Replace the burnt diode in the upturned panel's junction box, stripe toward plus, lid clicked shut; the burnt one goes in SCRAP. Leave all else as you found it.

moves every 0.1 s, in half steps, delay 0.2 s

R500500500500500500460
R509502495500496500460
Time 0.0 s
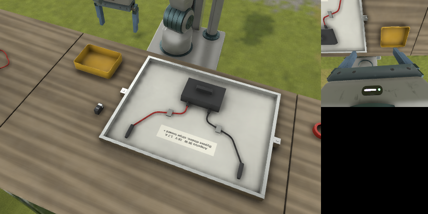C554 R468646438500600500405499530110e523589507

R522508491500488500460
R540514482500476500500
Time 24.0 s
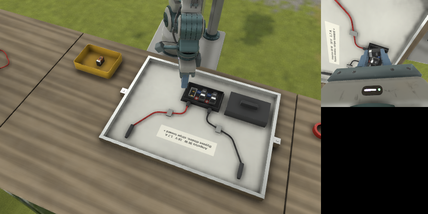C554 R527681408500600500504500600035e526591490

R536524508500538500500
R529524508500532500500
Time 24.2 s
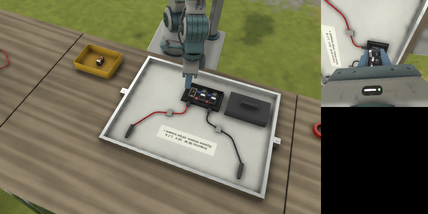C554 R531683408500600500518500598035e527591490

R522522504500526500500
R513512502500516500500
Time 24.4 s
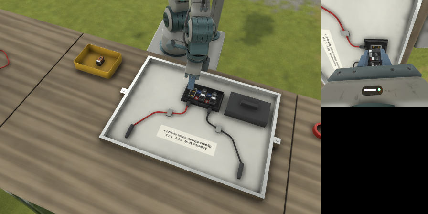C554 R534686409500600500530500595035e528591490

hold
hold
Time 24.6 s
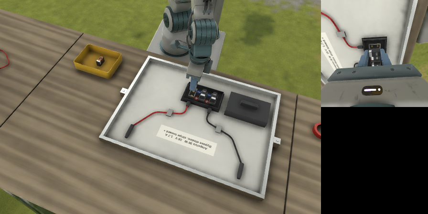C554 R536687410500600500537500593035e528591489

R498512501
R496524500
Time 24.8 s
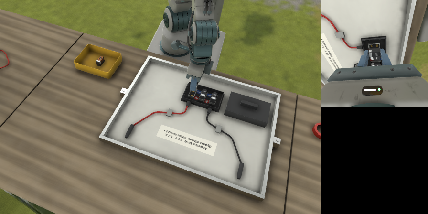C554 R536687410500600500537500593035e528591489

R496530500
R497526499
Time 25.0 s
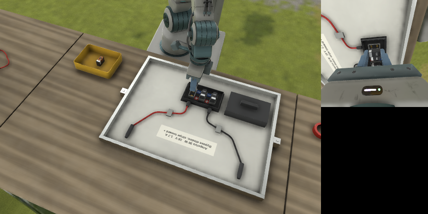C554 R535690410500600500537500593035e528591488

R500522500
R500520500
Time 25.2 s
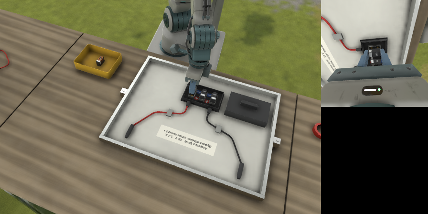C554 R535692410500600500537500593035e529592487

R500520500
R500522500
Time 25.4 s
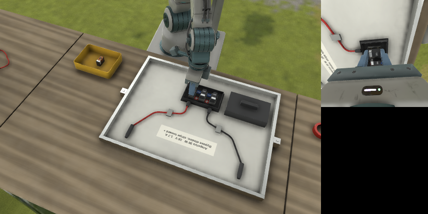C554 R535694410500600500537500593035e529592486

R500528500
R500532500
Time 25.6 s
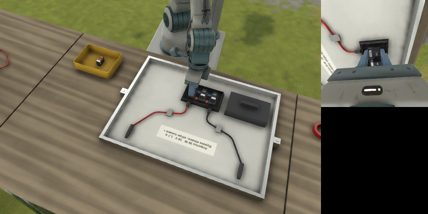C554 R535695410500600500537500593035e529592486

R502530499
hold
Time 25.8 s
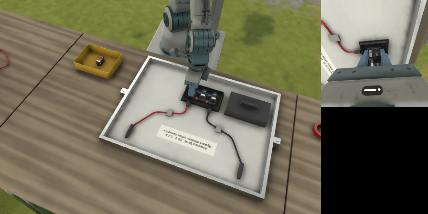C554 R535696410500600499537500593035e529592485

R500516500
R500508500
R500500500
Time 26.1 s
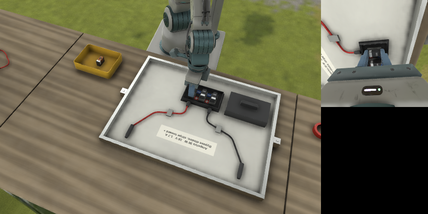C554 R535696410500600500537500593035e529592485

R500494500
hold
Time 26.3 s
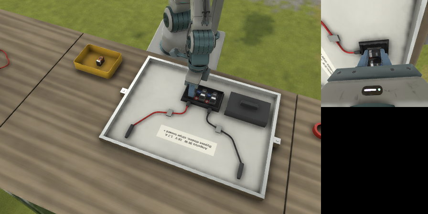C554 R535696410500600500537500593035e529592486

hold
R502494499500500500517
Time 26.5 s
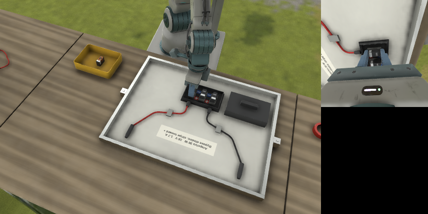C554 R535696410500600500537500593035e529592486

hold
R500496500
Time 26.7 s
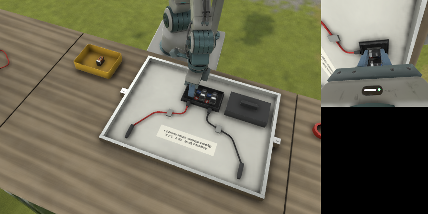C554 R535696410500600500537500593036e529592486

hold
R498498501
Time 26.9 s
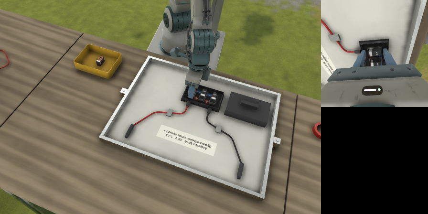C554 R535695410500600500537501593052e529592486

R501484502
R502464499
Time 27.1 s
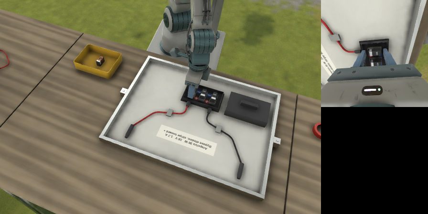C554 R535695409500600500537500593052e529592486

R513442495
R529434487
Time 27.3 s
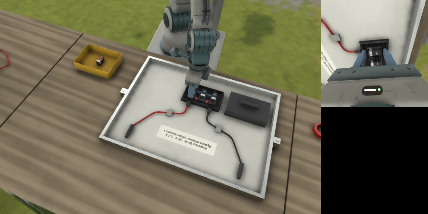C554 R535693410500600500537500593052e529592487

R560452476
R587480464
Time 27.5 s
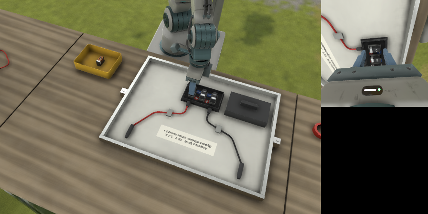C554 R538685409500600500537500593052e528591489

R604498457e543514453
R605500459
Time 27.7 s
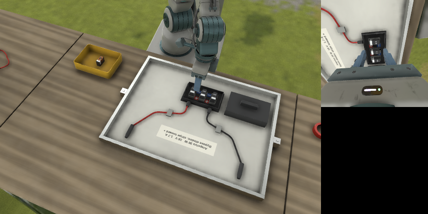C554 R544682406500600500537501593052e531592486

R605500459
R600500459
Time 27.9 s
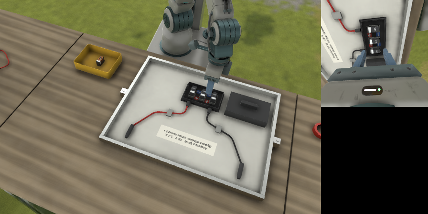C554 R555682402499600500537500593052e536594481

R597502461
R588500466
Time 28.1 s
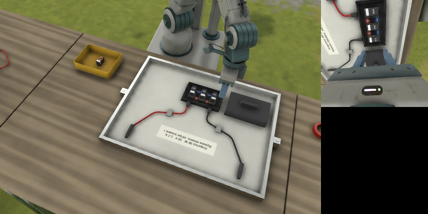C554 R565682398499600500537500593052e540596476

R568500474
R546500481
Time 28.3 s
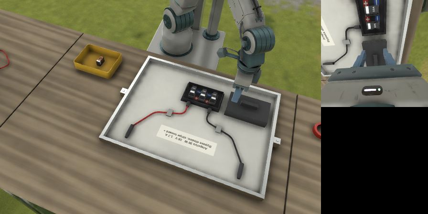C554 R575682394499600500537500593052e545599472

R522500491
hold
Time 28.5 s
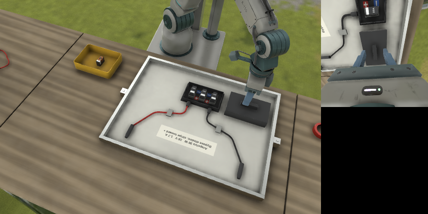C554 R582682392499600500537500593052e548600469

hold
hold
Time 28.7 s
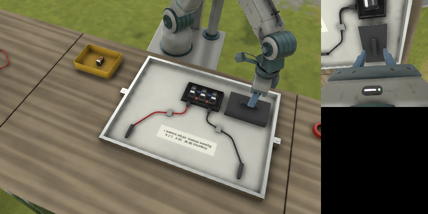C554 R584682391500600500537500593052e548601468

hold
R497512499
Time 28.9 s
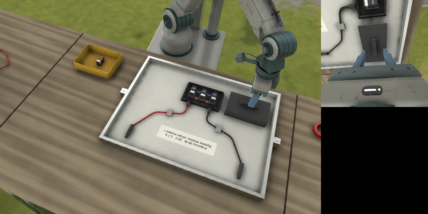C554 R583682391500600500537500593052e548601469

R496524500
R496534502
